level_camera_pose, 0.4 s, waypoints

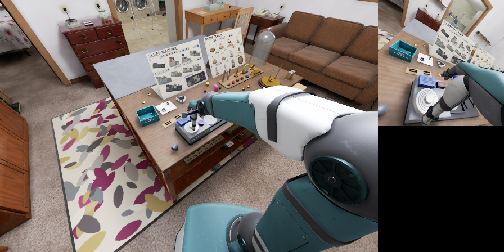R 14 499 474, -15 99 5, -15 -7 99, 96, tips 15 -12 123, 21 106 124, 4 106 126. Base. Head 7 50. Camera 653, 0 76 65, 100 0 0
R503625368485599505485493599096t500500500i500500500m500500500 B500500500 E500500

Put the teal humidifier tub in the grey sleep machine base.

R476633390490600501467496594096 E501500
